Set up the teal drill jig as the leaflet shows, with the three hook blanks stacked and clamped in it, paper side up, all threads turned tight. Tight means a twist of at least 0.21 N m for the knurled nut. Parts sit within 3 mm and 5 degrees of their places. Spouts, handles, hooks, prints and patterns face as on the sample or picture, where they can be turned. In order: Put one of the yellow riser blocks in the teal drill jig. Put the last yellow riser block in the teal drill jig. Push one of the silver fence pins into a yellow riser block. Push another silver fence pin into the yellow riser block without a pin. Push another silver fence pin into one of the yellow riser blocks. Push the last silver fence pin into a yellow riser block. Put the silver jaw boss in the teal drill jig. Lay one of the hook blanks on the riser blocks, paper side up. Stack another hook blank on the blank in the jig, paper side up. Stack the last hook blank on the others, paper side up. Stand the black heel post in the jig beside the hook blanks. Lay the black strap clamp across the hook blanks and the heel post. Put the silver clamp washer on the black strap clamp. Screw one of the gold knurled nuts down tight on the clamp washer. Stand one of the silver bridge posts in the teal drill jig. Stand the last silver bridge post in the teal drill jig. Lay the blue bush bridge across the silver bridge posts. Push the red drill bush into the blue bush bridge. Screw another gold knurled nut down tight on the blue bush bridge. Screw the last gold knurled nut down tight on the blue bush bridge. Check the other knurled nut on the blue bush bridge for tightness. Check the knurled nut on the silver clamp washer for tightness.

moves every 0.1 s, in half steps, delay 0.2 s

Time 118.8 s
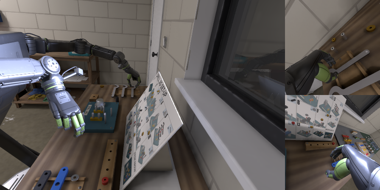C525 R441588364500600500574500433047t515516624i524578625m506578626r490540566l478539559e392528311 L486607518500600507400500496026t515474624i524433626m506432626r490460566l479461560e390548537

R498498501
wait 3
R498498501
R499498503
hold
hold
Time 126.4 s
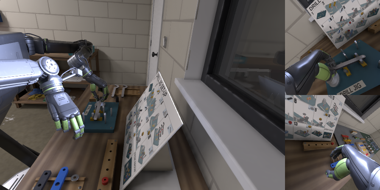C525 R441588362500600500575499433047t515516624i524578625m506578626r490540566l478539559e391528310 L445598441503600496400503499008t514464624i523444624m506439627r490457556l478458551e404547519

Lt502482493i500503499
hold
Lt502483494i500502499
Lm500515492
Lt502484494
hold
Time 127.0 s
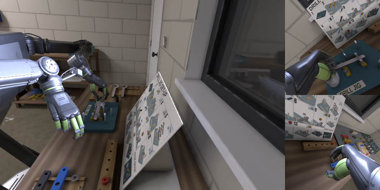C525 R441588362500600500575499433047t515516624i524578625m506578626r490540566l478539559e391528310 L445598441503600496400503499008t514464624i523443624m505439627r490457556l478458551e404547519

hold
Lt503482494m500516492
L499498503499500496500
L496498501499500492500
L494500502499500490500
L494502500497502486500e497502503
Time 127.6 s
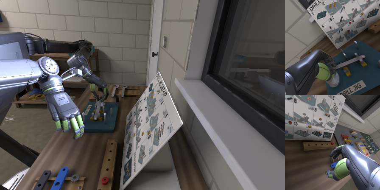C525 R441588362500600500575499433047t515516624i524578625m506578626r490540566l478539559e391528310 L445598441506600496400506499008t513464624i523444624m505439627r490457556l478458551e404547519

L494502500497502484500
L493502498496502482500
L491504499496502482500
L493504498496502482500
L493506498495502485500
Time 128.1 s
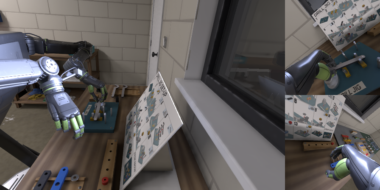C525 R441589362500600500575499433047t515516624i524578625m506578626r490540566l478539559e391528310 L444600440518598493402519501008t513464624i523444624m505439627r490457556l478458551e403549521

L495506498492502490500
L495506498492500496500t503483494i500501500m501516491
L497504499495500498500
hold
hold
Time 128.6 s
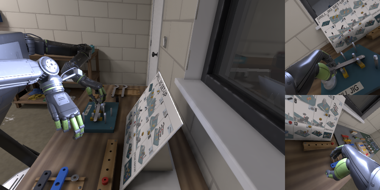C525 R441588362500600500575499433047t515516624i524578625m506578626r490540566l478539559e391528310 L444602439527595487404528501008t514465624i523443624m507439626r490457556l478458551e401553523

L498498501t501484494i499500500m497514493
hold
Lm498515492
Lt502483494i500501500m499516492
Lt502482493m499516491
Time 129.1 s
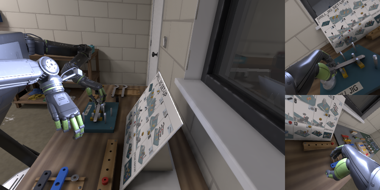C525 R441588362500600500575499433047t515516624i524578625m506578626r490540566l478539559e391528310 L444602439528595487404528501008t514465624i522443624m506439626r490457556l478458551e401554523

hold
Lt502482494
Lt502483494
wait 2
L499498503
L499498503498498501500i501500500
L499500504496498501500
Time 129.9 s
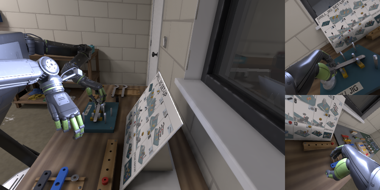C525 R441588362500600500575499433047t515516624i524578625m506578626r490540566l478539559e391528310 L444602439528595487404528501008t515465624i523443624m508439626r490457556l478458551e401554523

L499502504494500502500
L498504505492500503500
L497504503490500501500
L497506503490500501500
L499504503493500498500
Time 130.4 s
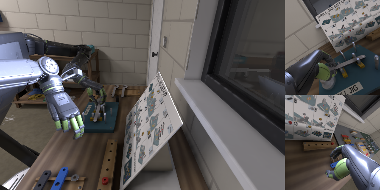C525 R441588362500600500575499433047t515516624i524578625m506578626r490540566l478539559e391528310 L444604440526595481403526499008t515465624i524443624m508439626r490457556l478458551e399555525

L498500501496500499500
L498498501
hold
hold
L499498503
L499500503498498501500
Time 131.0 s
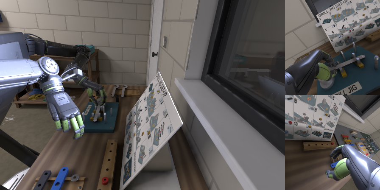C525 R441588362500600500575499433047t515516624i524578625m506578626r490540566l478539559e391528310 L444604440525594477403526498008t515465624i524443624m508440626r490457556l478458551e397556527

L497502503496500501500t502483494i500499500m498517491
L497504503494500502500
L499508504494500502500
L499510503494500500500
L498506501494500500500e496502506
L496504501494500500500e496500506
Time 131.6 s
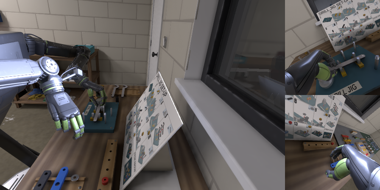C525 R441588362500600500575499433047t515516624i524578625m506578626r490540566l478539559e391528310 L444606440524594474403524497009t515465624i524443624m509440626r490457556l478458551e396558528

L499502503
L498502501
L498500501
L498500501
hold
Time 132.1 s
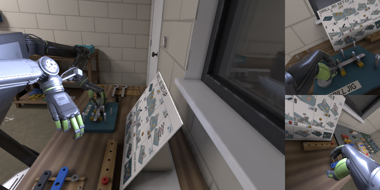C525 R441588362500600500575499433047t515516624i524578625m506578626r490540566l478539559e391528310 L444608440524592470403524497009t516465624i524443624m509440626r490457556l478458551e395559529

hold
hold
L498498501498500501500t501491497m498509496
Lt499500500m500501500
Lt500502500i500498500m500498500
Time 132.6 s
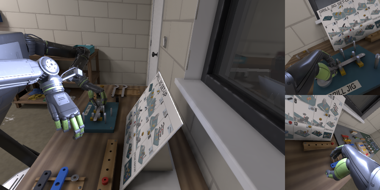C525 R441588362500600500575499433047t515516624i524578625m506578626r490540566l478539559e391528310 L444608440524592470403524497009t516465624i524443624m509440626r490457556l478458551e395559529

Lt500504500i500495500m501496499
Lt500507500i500490501m500492499r500501502l500501501
L498498501i500491501m498494499r500504504l501503503
Li500496501m498497500r500501505l500501504
Lm498500500r500501503l500501503
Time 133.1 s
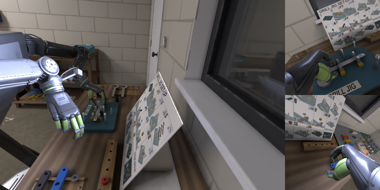C525 R441588362500600500575499433047t515516624i524578625m506578626r490540566l478539559e391528310 L444608440523592469403524496022t515472624i524435625m509433625r490458557l478459551e394559529

Lm499501500r500499504l500499504
Ll501501504
Li500499500r500499503l501501504
Lr500500502
L498492501
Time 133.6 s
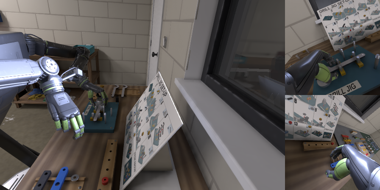C525 R441588362500600500575499433047t515516624i524578625m506578626r490540566l478539559e391528310 L444608440523592470403524496026t515474624i524433625m507432625r490459563l478461558e395559529

L498484501r500501501
L498472501r500501501
L498458501
L506450513503500501500
L524454532508498504500
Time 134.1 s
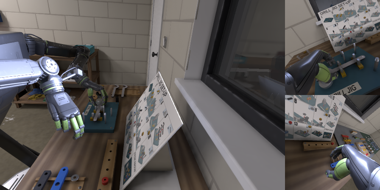C525 R441588362500600500575499433047t515516624i524578625m506578626r490540566l478539559e391528310 L444604440523592469403524496027t515474624i524432625m507432625r490459566l479461560e395557530

L538466555515498507500e492452520
L543482578521498512500e485450524
L542492593522496514500e478456529
L538498599519496513500e472468531
L534500600518496511500e472476529
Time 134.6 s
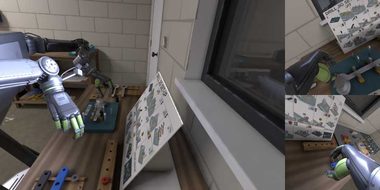C525 R441588362500600500575499433047t515516624i524578625m506578626r490540566l478539559e391528310 L452596454517597482402517497027t515474624i524432625m507432625r490460566l479461560e393547534

L530502602518496511500
L528506602518498511500
L527508603516498509500
L524510602516498509500
L522512602513498508500e482494515
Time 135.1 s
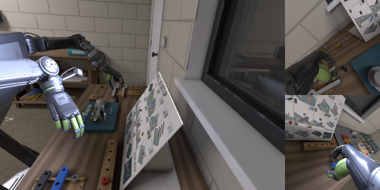C525 R441588362500600500575499433047t515516624i524578625m506578626r490540566l478539559e391528310 L462597485506600500400506496027t515474624i524432625m507432625r490460566l479461560e384540543

L520516603513498506500e482496515
L517520600510498505500e482502515
L513524588508498504500e485506511
L511524568
L507522544502500499500
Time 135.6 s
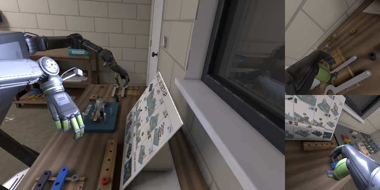C525 R441589362500600500575499433047t515516624i524578625m506578626r490540566l478539559e391528310 L467603512500600510400500495027t515474624i524432625m507432625r490460566l479461560e379540546

L501518521
L498510505
hold
L497498499
hold
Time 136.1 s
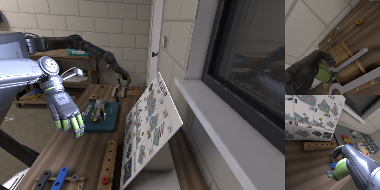C525 R441588362500600500575499433047t515516624i524578625m506578626r490540566l478539559e391528310 L468607518500599510400500495027t515474624i524432625m507432625r490460566l479461560e377542547

hold
hold
hold
L499496496
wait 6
L497504499
L499514496501502502500
L499524496
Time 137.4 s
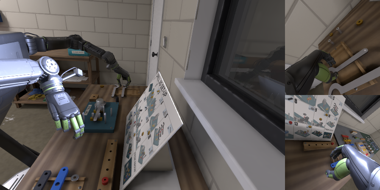C525 R441588362500600500575499433047t515516624i524578625m506578626r490540566l478539559e391528310 L469607518500599510400500495027t515474624i524432625m507432625r490460566l479461560e378542547

L499528496
L497522497
L497512499
hold
hold
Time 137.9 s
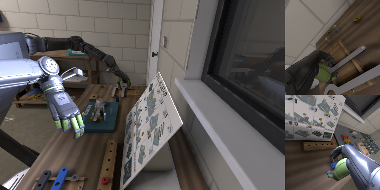C525 R441588362500600500575499433047t515516624i524578625m506578626r490540566l478539559e391528310 L469613517499599511400499496027t515474624i524432625m507432625r490460566l479461560e379544546

hold
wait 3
Lt500495500i500505500m500505500
L498496501499500498500
Lt500495500i500505500m500505500
L497498499t500496500i500505500m500505500
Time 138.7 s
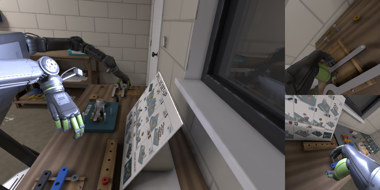C525 R441588362500600500575499433047t515516624i524578625m506578626r490540566l478539559e391528310 L469614517499599510400500496019t515470624i524436625m507436625r490460566l479461560e379544546

Lt500496500i500505500m500503500
Lt500501500i500505500m500499500
Lt501487496i499506498m499506497r500500499l500500499
Lt503473489i498512495m499513494r500500497l501500497
Lt503471488i497512494m499513494
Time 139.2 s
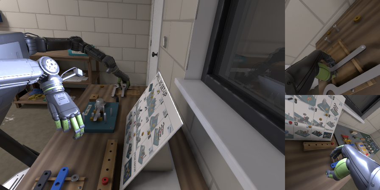C525 R441588362500600500575499433047t515516624i524578625m506578626r490540566l478539559e391528310 L469613517500599510400500496013t515468625i524441626m506439625r490460565l479461559e379544546

Lt503474489i498511495m499511495r500500497l501499497
L498490501t503475490r500500497l501500497
L498484501i498512496l500500498
L499474498r500500497l500500498
L499468498
